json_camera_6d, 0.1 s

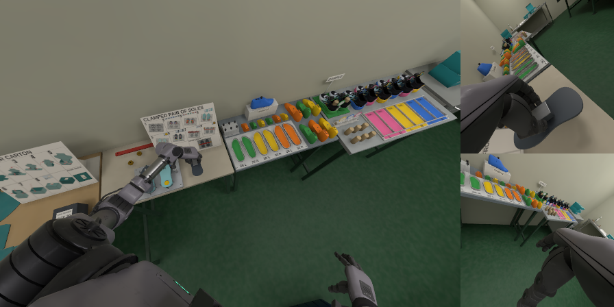R 388 436 564, 0 44 90, 53 -76 37, 96, tips 15 -12 123, 26 105 124, 5 106 125, -16 106 122, -40 102 103. L -216 50 937, 0 43 90, -95 27 -13, 23, tips 15 -27 125, 22 -66 125, 5 -65 126, -11 -40 59, -27 -38 54. Base. Head 32 64. Camera 949, 0 -44 -90
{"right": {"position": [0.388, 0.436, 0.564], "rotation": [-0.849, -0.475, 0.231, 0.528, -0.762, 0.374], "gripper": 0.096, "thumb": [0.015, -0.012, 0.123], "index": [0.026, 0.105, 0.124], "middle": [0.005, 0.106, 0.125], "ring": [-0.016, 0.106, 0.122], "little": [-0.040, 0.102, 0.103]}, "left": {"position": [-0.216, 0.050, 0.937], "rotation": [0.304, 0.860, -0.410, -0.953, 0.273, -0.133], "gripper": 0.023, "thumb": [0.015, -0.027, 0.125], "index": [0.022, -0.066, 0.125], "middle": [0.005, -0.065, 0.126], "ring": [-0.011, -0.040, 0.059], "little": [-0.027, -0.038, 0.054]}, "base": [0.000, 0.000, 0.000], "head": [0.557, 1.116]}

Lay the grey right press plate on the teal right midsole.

{"right": {"position": [0.388, 0.436, 0.564], "rotation": [-0.849, -0.475, 0.232, 0.528, -0.763, 0.373], "gripper": 0.096, "thumb": [0.015, -0.012, 0.123], "index": [0.026, 0.105, 0.124], "middle": [0.005, 0.106, 0.125], "ring": [-0.016, 0.106, 0.122], "little": [-0.040, 0.102, 0.103]}, "left": {"position": [-0.252, 0.047, 0.903], "rotation": [0.303, 0.858, -0.414, -0.953, 0.274, -0.131], "gripper": 0.009, "thumb": [0.016, -0.040, 0.122], "index": [0.021, -0.059, 0.123], "middle": [0.005, -0.060, 0.123], "ring": [-0.011, -0.041, 0.057], "little": [-0.027, -0.039, 0.052]}, "base": [0.000, 0.000, 0.000], "head": [0.557, 1.116]}
